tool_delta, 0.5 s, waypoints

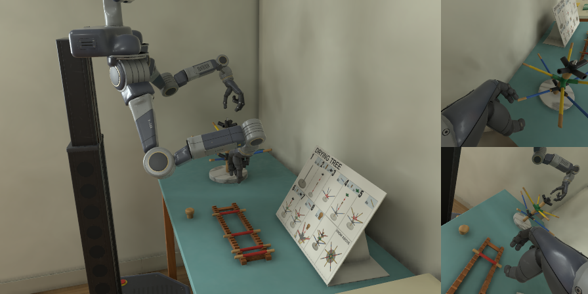R 42 542 1286, -3 100 9, -27 -10 96, 41, tips 15 19 125, 24 75 126, 6 75 126, -10 40 66, -21 39 59. L 42 438 1913, -27 93 -24, -93 -19 33, 43, tips 15 -18 125, 24 -76 125, 6 -76 125, -10 -40 66, -21 -39 60. Base. Camera 718, -1 32 95, 100 3 0

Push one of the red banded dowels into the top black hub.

R521360593497499501500t500500500i500499500r500500500l500500500 L500500500500500500499t500500500i500500500m500500500r500500500l500500499 B500500500
